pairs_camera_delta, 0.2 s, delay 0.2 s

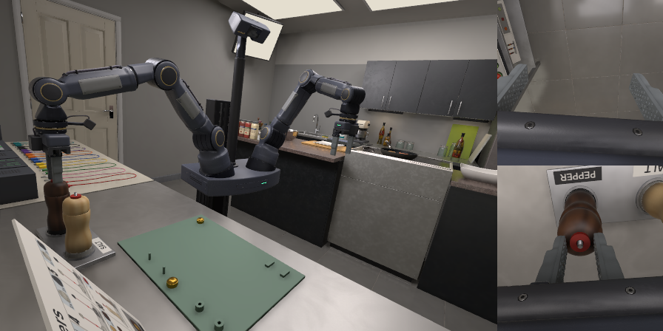R -524 30 665, -12 96 24, 78 24 -58, 29. L 380 -57 1007, -11 96 25, 75 -8 66, 110. Base. Camera 1291, 11 -96 -25

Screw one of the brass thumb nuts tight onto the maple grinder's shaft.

R: position x=+1 y=-5 z=-2 rotation rx=-0.1 ry=+0.0 rz=+0.0 grip=+7 | L: position x=+0 y=+0 z=+0 rotation rx=+0.0 ry=+0.0 rz=+0.1 | base forward=+0 left=+0 turn_left=+0.0
